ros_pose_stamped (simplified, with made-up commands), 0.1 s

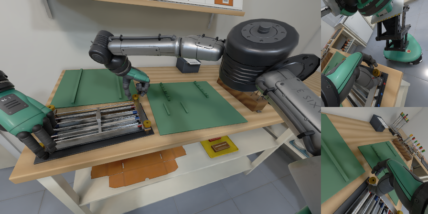R 640 -137 876, 0 -1 -100, 36 -93 1, 36, tips 14 20 124, 24 71 125, 6 72 125, -10 41 60, -22 41 54. L 479 144 874, 0 1 -100, 70 71 1, 35, tips 15 -21 124, 24 -71 125, 6 -71 124, -10 -41 60, -22 -41 54. Base. Head -22 25. Camera 204 -35 1185, 69 -35 -63, -37 -92 10
right_pose: {position: {x: 0.6405, y: -0.1371, z: 0.8765}, orientation: {x: 0.983, y: 0.184, z: 0.001, w: 0.005}}
right_gripper: {position: 0.0363}
right_thumb: {thumb_x: 0.0145, thumb_y: 0.0203, thumb_z: 0.1239}
right_index: {index_x: 0.0237, index_y: 0.0710, index_z: 0.1248}
right_middle: {middle_x: 0.0061, middle_y: 0.0722, middle_z: 0.1251}
right_ring: {ring_x: -0.0096, ring_y: 0.0410, ring_z: 0.0599}
right_little: {little_x: -0.0219, little_y: 0.0406, little_z: 0.0540}
left_pose: {position: {x: 0.4793, y: 0.1438, z: 0.8738}, orientation: {x: -0.380, y: -0.925, z: -0.006, w: 0.001}}
left_gripper: {position: 0.0352}
left_thumb: {thumb_x: 0.0153, thumb_y: -0.0206, thumb_z: 0.1238}
left_index: {index_x: 0.0235, index_y: -0.0708, index_z: 0.1253}
left_middle: {middle_x: 0.0058, middle_y: -0.0708, middle_z: 0.1242}
left_ring: {ring_x: -0.0101, ring_y: -0.0408, ring_z: 0.0600}
left_little: {little_x: -0.0219, little_y: -0.0407, little_z: 0.0540}
base: {forward: 0.0000, left: 0.0000, turn_left: 0.000}
head: {pan: -0.392, tilt: 0.436}

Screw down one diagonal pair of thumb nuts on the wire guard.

right_pose: {position: {x: 0.6389, y: -0.1363, z: 0.8760}, orientation: {x: 0.911, y: 0.412, z: -0.002, w: 0.002}}
right_gripper: {position: 0.0375}
right_thumb: {thumb_x: 0.0155, thumb_y: 0.0203, thumb_z: 0.1239}
right_index: {index_x: 0.0237, index_y: 0.0722, index_z: 0.1247}
right_middle: {middle_x: 0.0060, middle_y: 0.0727, middle_z: 0.1251}
right_ring: {ring_x: -0.0097, ring_y: 0.0407, ring_z: 0.0632}
right_little: {little_x: -0.0220, little_y: 0.0401, little_z: 0.0568}
left_pose: {position: {x: 0.4793, y: 0.1432, z: 0.8745}, orientation: {x: -0.145, y: -0.989, z: -0.005, w: -0.002}}
left_gripper: {position: 0.0372}
left_thumb: {thumb_x: 0.0154, thumb_y: -0.0206, thumb_z: 0.1237}
left_index: {index_x: 0.0235, index_y: -0.0726, index_z: 0.1251}
left_middle: {middle_x: 0.0058, middle_y: -0.0717, middle_z: 0.1243}
left_ring: {ring_x: -0.0103, ring_y: -0.0406, ring_z: 0.0645}
left_little: {little_x: -0.0209, little_y: -0.0387, little_z: 0.0580}
base: {forward: 0.0000, left: 0.0001, turn_left: 0.000}
head: {pan: -0.389, tilt: 0.435}
